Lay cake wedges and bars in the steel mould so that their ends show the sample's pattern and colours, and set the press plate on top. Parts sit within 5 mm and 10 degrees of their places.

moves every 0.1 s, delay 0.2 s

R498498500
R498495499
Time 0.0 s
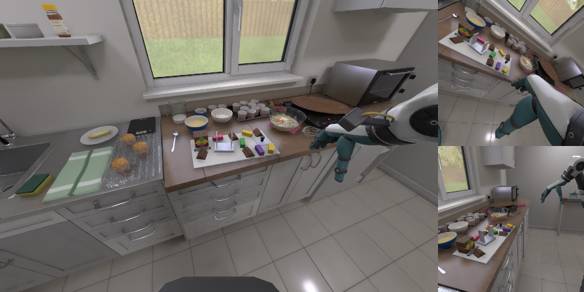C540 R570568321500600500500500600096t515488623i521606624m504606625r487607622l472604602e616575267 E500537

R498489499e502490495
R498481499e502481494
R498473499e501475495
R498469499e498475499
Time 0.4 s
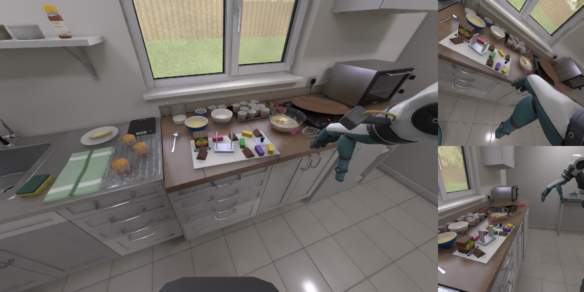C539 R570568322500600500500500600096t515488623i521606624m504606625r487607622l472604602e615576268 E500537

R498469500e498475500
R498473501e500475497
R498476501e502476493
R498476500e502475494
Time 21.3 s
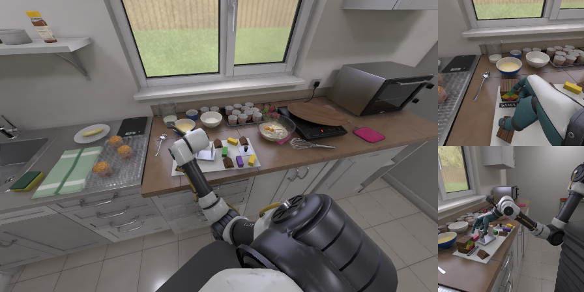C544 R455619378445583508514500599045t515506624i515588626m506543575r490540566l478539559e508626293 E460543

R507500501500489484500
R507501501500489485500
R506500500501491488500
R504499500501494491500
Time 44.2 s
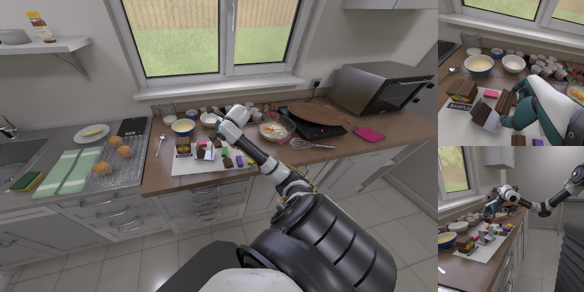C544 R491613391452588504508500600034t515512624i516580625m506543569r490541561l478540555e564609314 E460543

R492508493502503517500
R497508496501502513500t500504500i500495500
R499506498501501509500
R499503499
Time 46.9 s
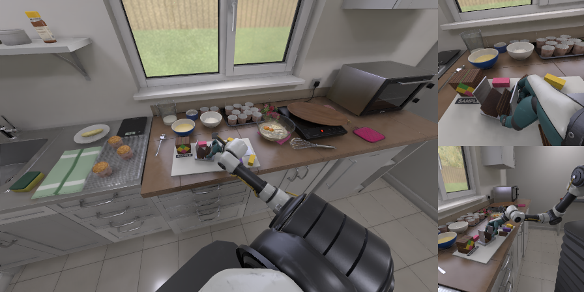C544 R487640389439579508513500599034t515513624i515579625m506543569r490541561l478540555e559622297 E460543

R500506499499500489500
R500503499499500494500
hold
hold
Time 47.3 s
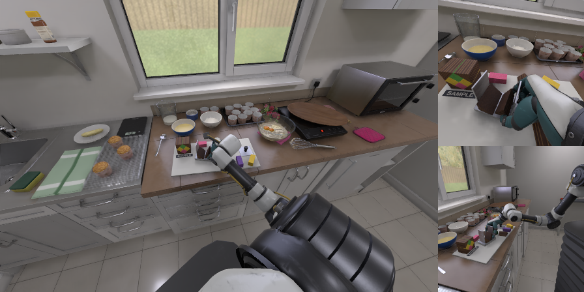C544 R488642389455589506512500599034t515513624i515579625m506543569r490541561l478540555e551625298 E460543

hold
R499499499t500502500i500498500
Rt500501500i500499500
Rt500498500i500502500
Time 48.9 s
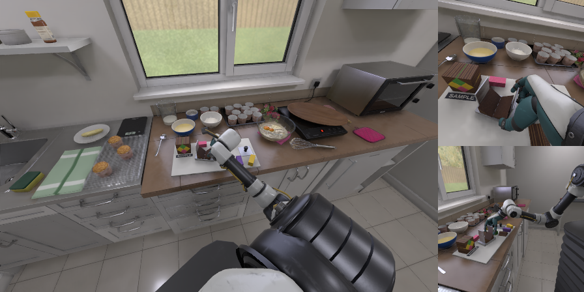C544 R488631389455589506512500599045t515506624i515588625m506543574r490541565l478539559e552622303 E460543

R499473499
R499483499
hold
hold
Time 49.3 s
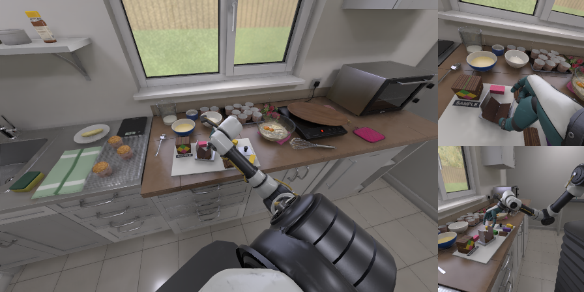C544 R488621389455589505512500599045t515506624i515588625m506543574r490541565l478539559e553619308 E460543

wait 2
Rt500498500i501503500m500500504
Rt500493501i503509501m499505523
Rt500486500i506514500m499528544
Rt500485499i506513499m500552544
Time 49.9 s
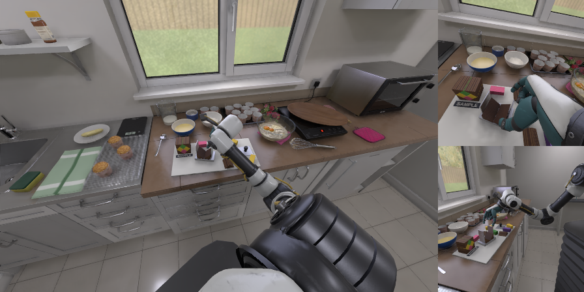C544 R488620389455589505512500599050t515503624i516592626m506543582r490541565l478539559e553618308 E460543

Rt500490498i505508498m501555525
Rm501533506
Rm501516499
Rt500499500m500507500
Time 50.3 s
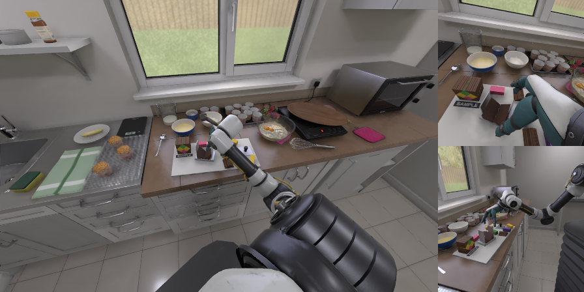C544 R488620389455589505512500599096t515489623i523604625m506600625r490541565l478539559e553618308 E460543

Rm500504500
hold
hold
R498498501500496499500t500505501i501495500m500494500
R497498503500492498500t500512501i501488500m500487500
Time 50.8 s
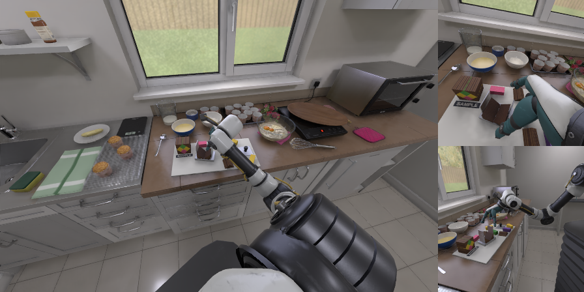C544 R488620389455589505512500599096t515488623i523604625m506606625r490541565l478539559e553618308 E460543

R495498506500488496500t500514501m500487500
R494498508501484495500t500512500m500488500
R493498509501482495500t500505500i500498499m500495500
R493498510501481494500t500502500m500499500
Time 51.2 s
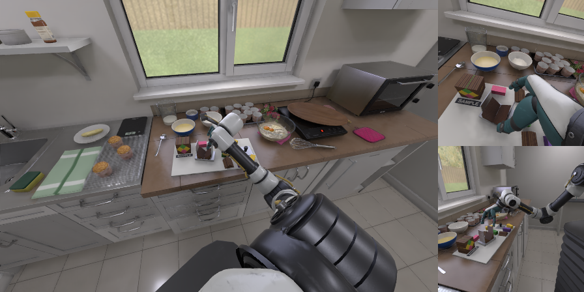C544 R487620390458591500500500600077t515501624i524591626m506593625r490541565l478539559e553616312 E460543

R492498509501481494500t500505500i500495500m500498500r500500499l500500499
R492498509502481494500t500504500i500498500m500498500r500499500l501500500
R492498508502481495500t500505500i500498500m500497500r500500499l501500499
R493498508502481495500t500499500m500499500r500500501l500500501
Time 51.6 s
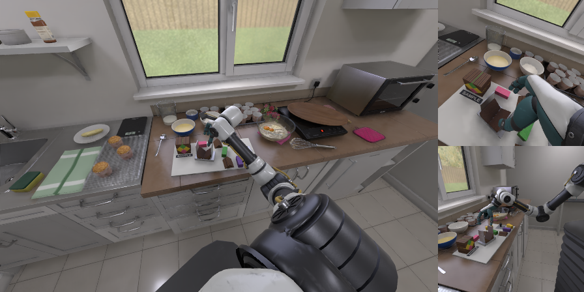C544 R485620394467594491474500597067t515506624i524588625m506589625r490541565l478539559e549612317 E460543

R493498508503481495500t500498500l500500501
R493498508503482495500
R493498508503482495500
R493498508504481495500
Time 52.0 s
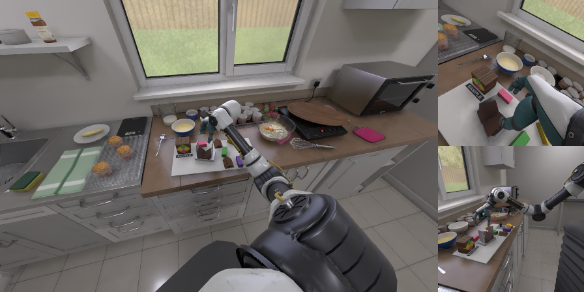C544 R482620398477596487449500586066t515507624i524587625m506587625r490540566l478539560e542609322 E460543

R493498507504481496500
R493498507504481496500
R493498507505482496500
R493498507505482497500
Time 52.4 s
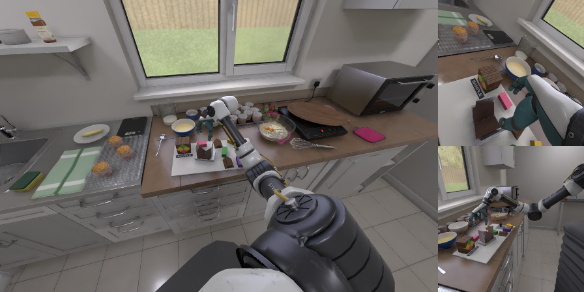C544 R480620401486598486431500572066t515506624i524587625m506587625r490540566l479539560e537606326 E460543

R493498507505481497500
R494498507505481497500
R494499506506481497500
R494501506506481498500
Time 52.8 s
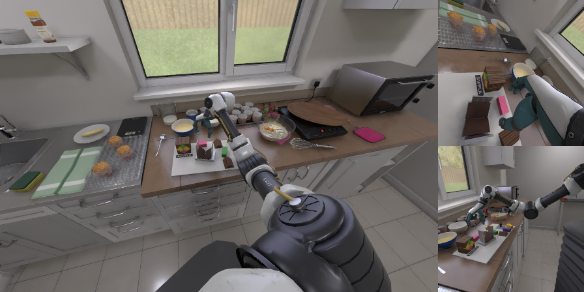C544 R478620405494599490413500550066t515506624i524587625m506587625r490540566l479539560e528600331 E460543

R495503505506481498500
R495506504506482499500
R496510503506481499500
R497513503506481499500
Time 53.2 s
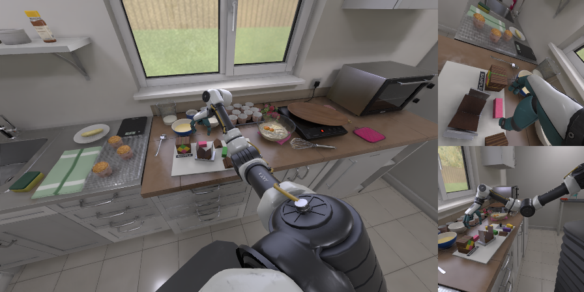C544 R476621408499600496404500528066t515506624i524587625m506587625r490540566l479539560e523596333 E460543

R498517501506481499500
R498521499506482500500
R499520498505486500500
R500515498504490500500
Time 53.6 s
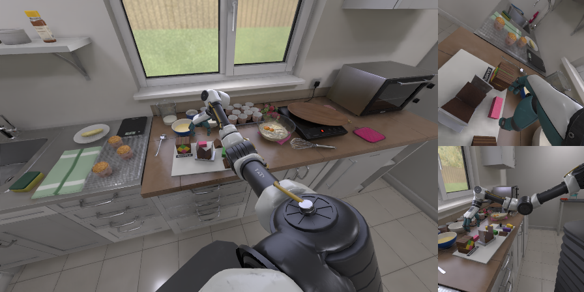C544 R475629410500600505400500499066t515506624i524587625m506587625r490540566l479539560e518591335 E460543

R501507498502494500500
R501502498
hold
R500498498
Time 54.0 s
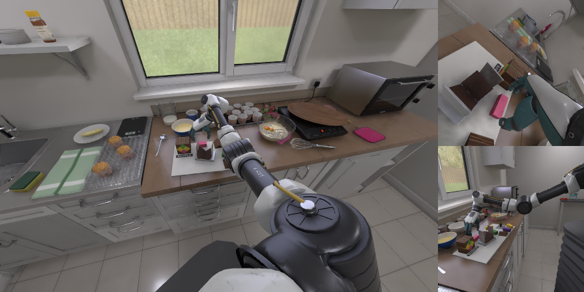C544 R474634410499600508401500486066t515506624i524587625m506587625r490540566l479539560e517590335 E460543

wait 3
R501497498
hold
hold
R500498497
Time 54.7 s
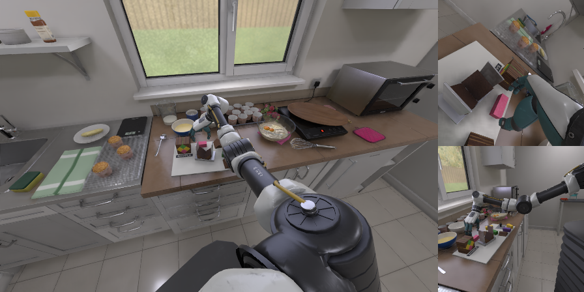C544 R475634410499600508401500486066t515506624i524587625m506587625r490540566l479539560e517590335 E460543

hold
hold
R500504498
R501511498
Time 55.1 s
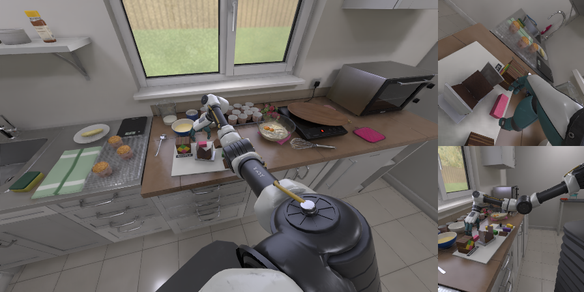C544 R475634410499600508401500486066t515506624i524587625m506587625r490540566l479539560e517590335 E460543

R500517497
R500520497
R500518497
R500512498
